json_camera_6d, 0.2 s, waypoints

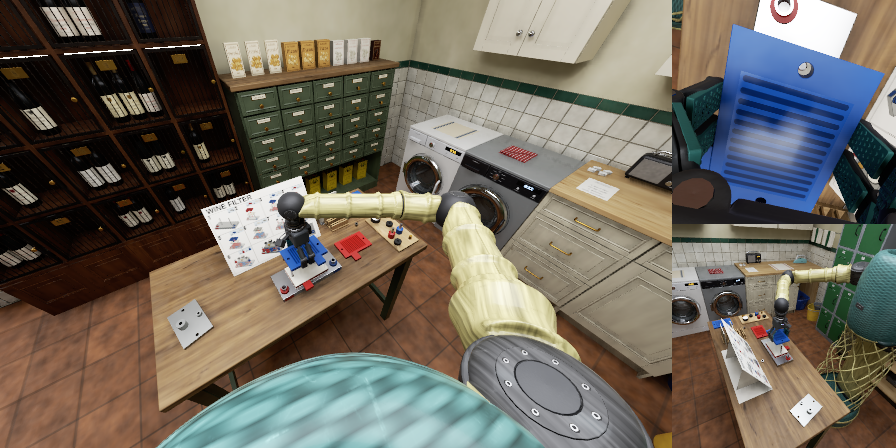R -132 110 835, 0 71 71, -57 -58 58, 99. Base. Camera 817, 0 -71 -70
{"arm": {"position": [-0.132, 0.110, 0.835], "rotation": [-0.824, 0.400, -0.401, -0.567, -0.581, 0.584], "gripper": 0.099}, "base": [0.000, 0.000, 0.000]}

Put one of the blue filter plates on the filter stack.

{"arm": {"position": [-0.132, 0.113, 0.837], "rotation": [-0.824, 0.401, -0.401, -0.567, -0.581, 0.584], "gripper": 0.092}, "base": [0.000, 0.000, -0.001]}
